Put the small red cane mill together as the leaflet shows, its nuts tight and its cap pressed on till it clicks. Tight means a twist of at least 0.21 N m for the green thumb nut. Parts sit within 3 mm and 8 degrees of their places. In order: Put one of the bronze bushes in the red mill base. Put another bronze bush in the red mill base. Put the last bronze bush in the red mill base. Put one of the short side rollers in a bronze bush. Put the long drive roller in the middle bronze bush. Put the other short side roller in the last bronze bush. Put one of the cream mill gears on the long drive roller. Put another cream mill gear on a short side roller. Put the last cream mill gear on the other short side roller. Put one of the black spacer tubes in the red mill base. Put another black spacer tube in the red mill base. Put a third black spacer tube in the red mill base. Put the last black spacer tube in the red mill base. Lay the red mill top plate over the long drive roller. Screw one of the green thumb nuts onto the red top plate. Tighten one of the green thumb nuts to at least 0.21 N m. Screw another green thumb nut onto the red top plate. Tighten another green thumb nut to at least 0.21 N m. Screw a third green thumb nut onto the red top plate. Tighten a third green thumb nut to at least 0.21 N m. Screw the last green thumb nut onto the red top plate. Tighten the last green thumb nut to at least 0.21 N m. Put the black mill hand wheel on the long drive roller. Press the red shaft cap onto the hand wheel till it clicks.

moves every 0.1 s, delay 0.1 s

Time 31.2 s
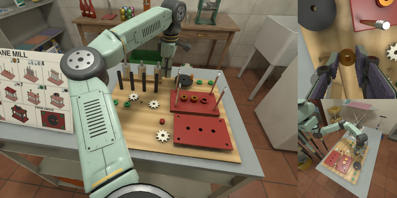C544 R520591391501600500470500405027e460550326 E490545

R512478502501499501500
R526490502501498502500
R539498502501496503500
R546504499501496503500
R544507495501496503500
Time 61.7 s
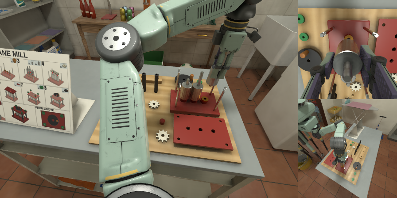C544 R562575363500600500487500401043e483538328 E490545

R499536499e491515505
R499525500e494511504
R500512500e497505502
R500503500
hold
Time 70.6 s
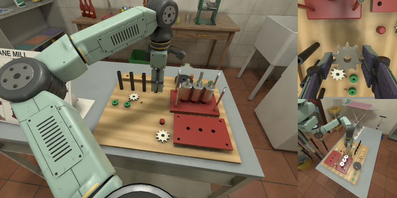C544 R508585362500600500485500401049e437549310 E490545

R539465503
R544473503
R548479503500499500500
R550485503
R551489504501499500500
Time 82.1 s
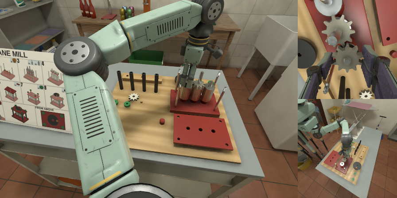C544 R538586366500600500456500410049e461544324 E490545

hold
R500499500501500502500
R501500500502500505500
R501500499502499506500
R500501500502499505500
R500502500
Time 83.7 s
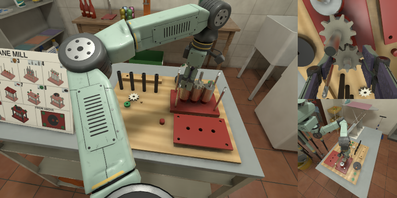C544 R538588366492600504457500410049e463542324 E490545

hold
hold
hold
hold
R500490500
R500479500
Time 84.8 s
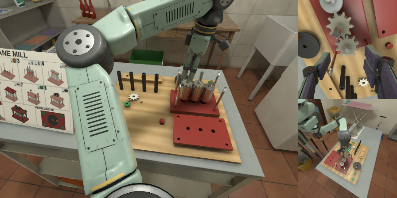C544 R537576366492600504455500411058e465537322 E490545

R470500505499516499500
R466502504500518499500
R465504504499519500500
R464505505499520500500
R464506506499520499500
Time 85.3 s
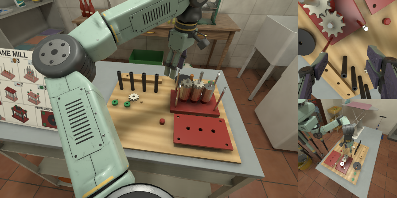C544 R522575368495600505432500427066e453542319 E490545

R465507505499519499500
R465509505499519500500
R465511505499519500500e478503484
R465513505499519500500e479500482
R464516504499519500500e480508485
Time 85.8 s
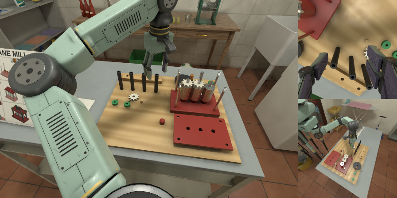C545 R504580371498600504411500455066e440548313 E490545

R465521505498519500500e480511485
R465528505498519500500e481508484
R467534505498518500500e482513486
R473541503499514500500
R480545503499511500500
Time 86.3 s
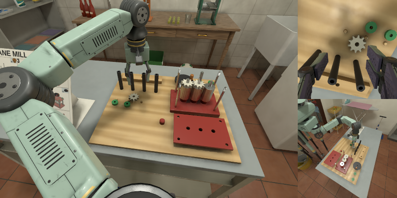C544 R486592373500600502401500488066e430552305 E490545

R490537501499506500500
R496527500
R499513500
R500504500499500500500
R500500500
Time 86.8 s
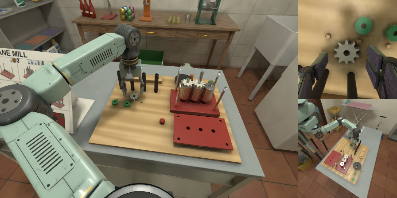C544 R480608374500600500400500498066e426562303 E490545

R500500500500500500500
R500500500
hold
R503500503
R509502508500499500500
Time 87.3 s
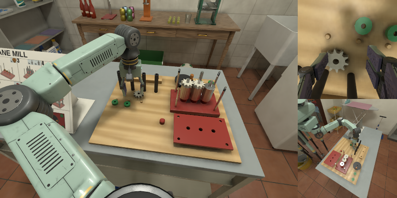C544 R480608374500600500400500498066e426562303 E490545

R513506511
R512509510500498500500
R507512506
R503515502
R501514500
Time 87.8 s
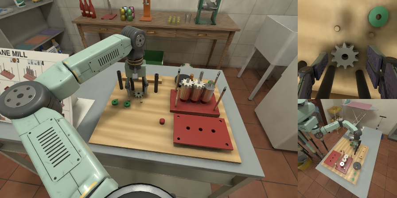C544 R485612378500600499400500496066e430563308 E490545

R500507500
hold
hold
R500500500500500500476
hold
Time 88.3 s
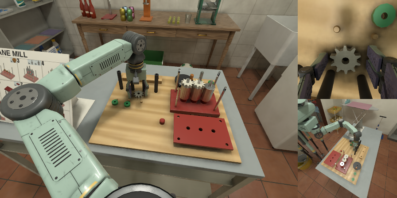C544 R485615378500600500400500496066e429565308 E490545

hold
hold
hold
hold
hold
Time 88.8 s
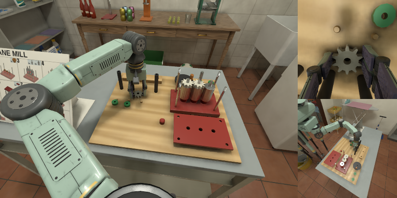C544 R485615378500600500400500496049e429565308 E490545

hold
R500500500500500500490
hold
hold
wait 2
R500489500
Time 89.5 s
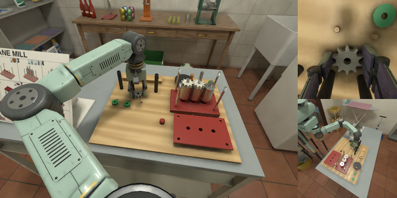C544 R485615378500600500400500496049e429565308 E490545

R500477500
R503462498500498500500
R506454495500495500500
R513448491500490500500
R521450486500485500500
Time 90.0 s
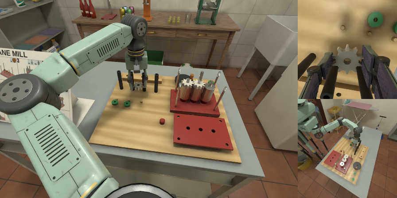C544 R487598377500600500400500491049e431558308 E490545

R529456482500480500500
R535461480500476500500
R542467479499472500500
R545473480499470500500
R550478482500468500500
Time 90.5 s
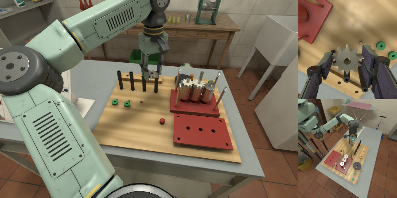C544 R504578367500600500413500451049e439542308 E490545

R552481484500466499500e529484513
R555484488500465499500e533495521
R556488492500465499500e537497523
R557491495500465500500e542497522
R556493499500465500500e545497520
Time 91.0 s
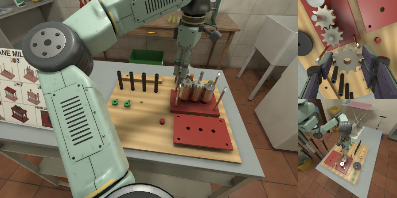C545 R532569360500600500456500410049e455535316 E490545

R557494503500464500500e549495517
R553496506501467499500e548500516
R545499507501472499500e541504513
R532505507501479500500
R518515505501488500500
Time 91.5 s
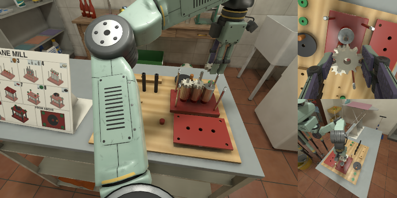C544 R558567362500600499511499401049e480534325 E490545

R505524502
R499527501
R498524501
R500514500
R500505500
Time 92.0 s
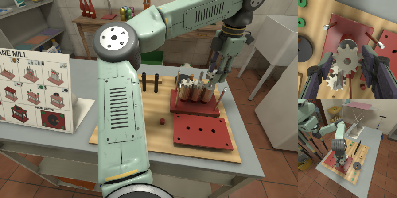C544 R561578363499600500518500402049e481538327 E490545

hold
hold
R501502500500499499500
R503505500501498499500
R502507500501499499500
R501509500
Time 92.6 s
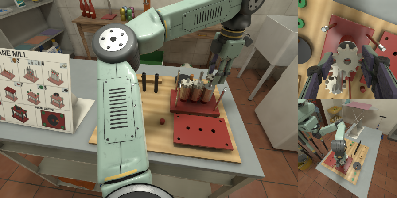C544 R562580363500600501519501402049e481539328 E490545

R500513500
R500516500
R500515500
R501511500
R501506500
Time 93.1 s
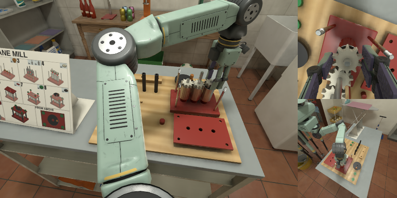C544 R562586363501600501519501402049e479541329 E490545

hold
hold
R500500500500500500515
R500500500500500500509
hold
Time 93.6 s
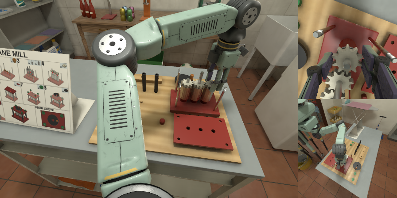C544 R562588363501600501519501402051e479542329 E490545

hold
hold
hold
R500490499
R500479500499500501500
R499467500
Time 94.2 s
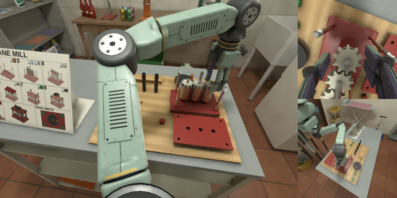C545 R562587363501600501519501402058e479541329 E490545

R495462501499500501476
R486465504500501500500
R476472508500503500500
R463482512500504500500
R453489515500505500500
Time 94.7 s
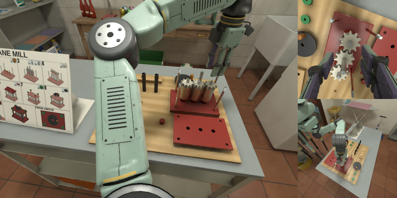C544 R557570365500600500517500401043e480535326 E490545

R448498517500506500500
R446503517500506501500
R448508517500506501500
R449510517500506500500
R449512516500505500500
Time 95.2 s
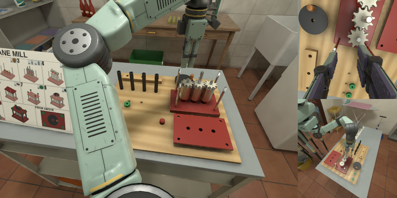C544 R531568373500600500507500400034e463537321 E490545

R449513516500505501500
R449515516500506501500
R450516516500506500500
R449516516500505500500
R449516516500505501500
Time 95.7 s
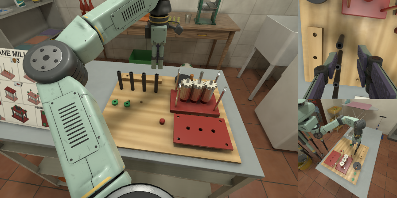C544 R504576381500600500497500400034e448544317 E490545

R451516515500505501500
R455516514500505500500
R466512511500504500500
R476508508
R489503504501501501500
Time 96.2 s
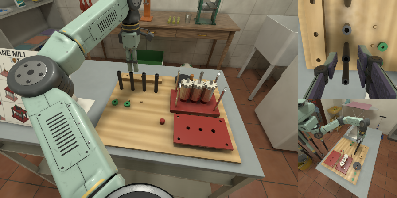C544 R480584389501600500488500401034e440550313 E490545

hold
R500500500
hold
R500502500
R501509500
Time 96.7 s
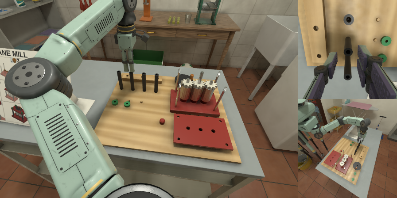C544 R478584390500600500487500401034e439551313 E490545

R501519499
R500528499
R499532500
R500528500
R501522500
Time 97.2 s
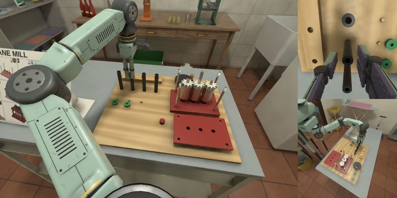C544 R478595390500600500487500401034e436556312 E490545

R500511500
hold
R500500500
R500500500500501500475
hold
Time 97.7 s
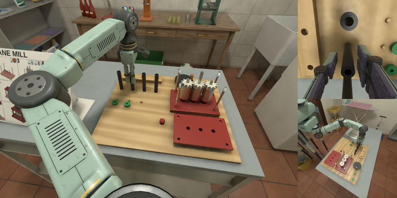C544 R478601390500600500487500401034e435558312 E490545

hold
hold
hold
hold
hold
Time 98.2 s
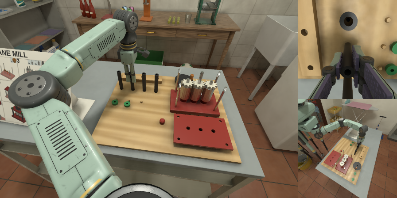C544 R478601390500600500486500401016e435559312 E490545

hold
hold
hold
R500492500
R500484500
R500479500
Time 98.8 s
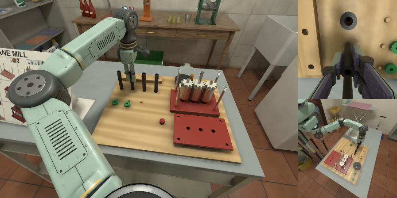C545 R478599390500600500486500401015e435558312 E490545

R500478500
R502470499499500500500
R506461497
R512455492
R519454486
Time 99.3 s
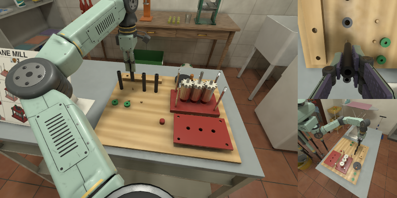C544 R479583389500600500486500401015e439551313 E490545

R528459480
R535468476
R540476472
R543482470
R545487469
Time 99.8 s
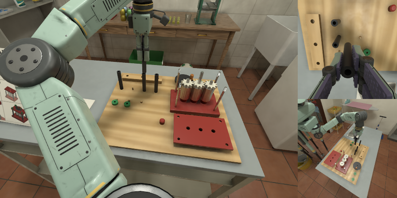C544 R496565377500600500486500401015e444540312 E490545

R545489469
R546490468
R545490469
R541492472
R534495476
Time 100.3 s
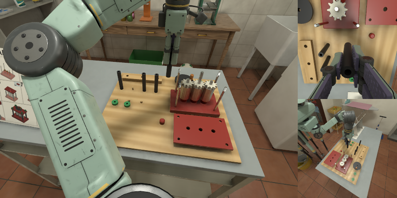C544 R519559361499600500486500401015e451534312 E490545

R523502484
R513506491
R505506497
hold
hold
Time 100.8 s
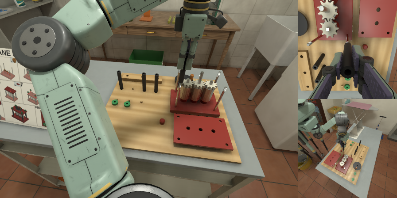C544 R528560355500600500486500401015e455532313 E490545

hold
R499503500501500500500
R499506500
R499509500
R499511500
R500517500
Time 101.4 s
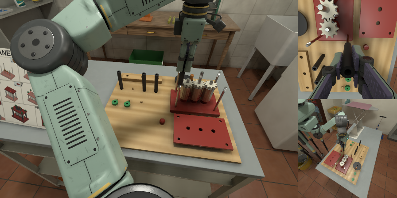C544 R527563355500600500486500401015e453533314 E490545

R500524500
R500532500
R500536500
R500539500
R500538500
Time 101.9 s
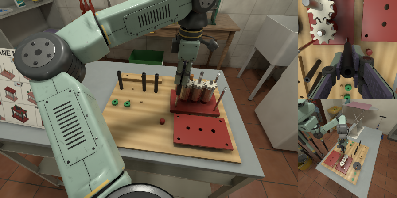C544 R528578355500600501486500401015e450539315 E490545

R500537500
R500533500
R500524500
R500515500
R500507500
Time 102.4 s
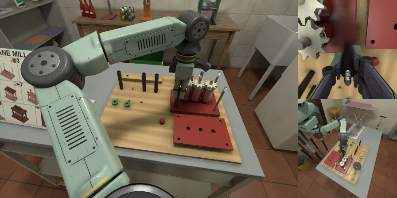C545 R528595355500600500486500401015e447546317 E490545

hold
hold
R500500500500500499514
R500500500500500499509
hold
hold
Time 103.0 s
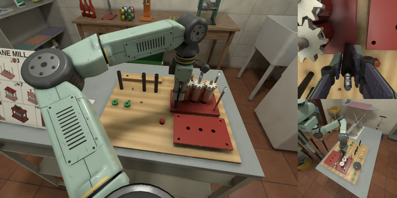C544 R528596355501600500486500401021e446547317 E490545

hold
hold
R500490500
R500480500
R500474500500500501500
R500473500
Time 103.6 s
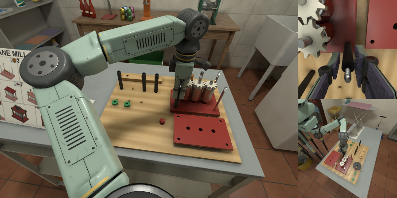C544 R528592355501600500486501401024e446546316 E490545

R500469500
R499466500
R496473502
R491483505500500500509
R478493513
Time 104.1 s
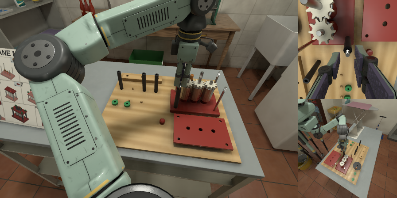C544 R527577355500600501486501401024e449539315 E490545

R466500520
R456505525
R452507528
R451508528
R450509528
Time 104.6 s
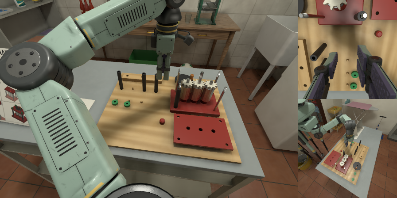C544 R510576365500600500486500401033e442542311 E490545

R451509528
R451508528
R450509529
R451509528
R453508527
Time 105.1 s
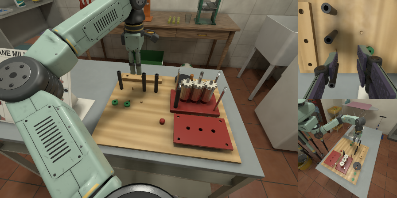C544 R483581380500600500486500401033e436548309 E490545

R457508525
R465506521
R477504515
R488502508
hold
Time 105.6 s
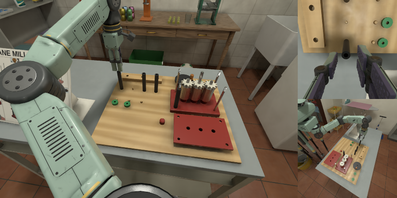C544 R464584391501600500487500401033e436551310 E490545

hold
R501499500500500500500
hold
hold
R501510500
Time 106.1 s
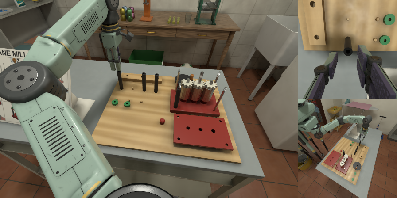C544 R463584392500600500486500401033e436551310 E490545

R501520499
R500529500
R500532500
R500528500
R500521500
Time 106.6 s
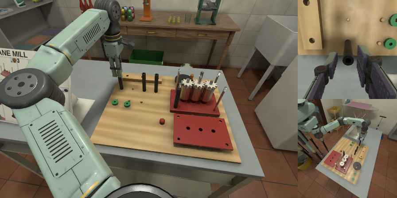C544 R463595392500600500486500401033e433556310 E490545

R500512500
hold
hold
R501499500500500500476
hold
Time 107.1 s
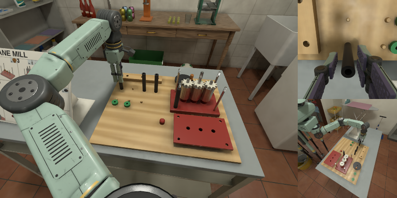C544 R463601392500600500486500401033e432559309 E490545

R500500500
hold
hold
hold
hold
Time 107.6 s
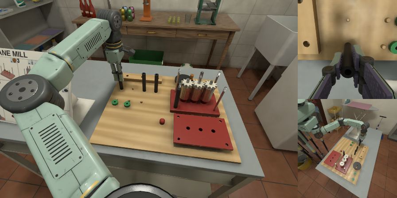C544 R463601392500600500486500401016e432559309 E490545

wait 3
R500493500
R500485500
R500480500
R500479500500501500500
R500472499500504500500
